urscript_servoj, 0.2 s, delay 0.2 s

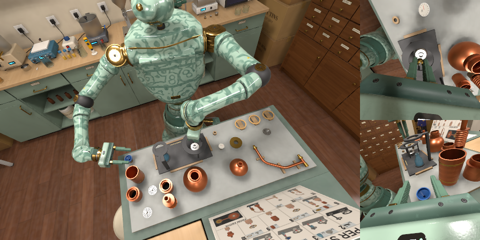R joints 44 56 -43 76 -68 87 -119, 502 -268 81, 8 95 -32, 100 -9 0, 54. L joints 97 25 -91 97 -126 108 -71, 482 80 129, 0 1 -100, 95 -32 0, 15. Torso joints 309. Base. Camera 828 58 804, -56 -5 -83, 10 99 -13
servoj([0.7645, 0.9717, -0.7579, 1.3249, -1.1886, 1.5124, -2.0721]) # right
rq_move(131) # right
servoj([1.7015, 0.4305, -1.5881, 1.6998, -2.2006, 1.8926, -1.2315]) # left
rq_move(221) # left
set_torso([0.309])
set_base([0.000, 0.000, 0.0000])

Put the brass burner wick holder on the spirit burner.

servoj([0.7835, 0.9525, -0.7687, 1.2517, -1.1882, 1.5946, -2.1549]) # right
servoj([1.6890, 0.4046, -1.5894, 1.6688, -2.2108, 1.8755, -1.2193]) # left
rq_move(236) # left
set_base([0.000, 0.000, -0.0002])
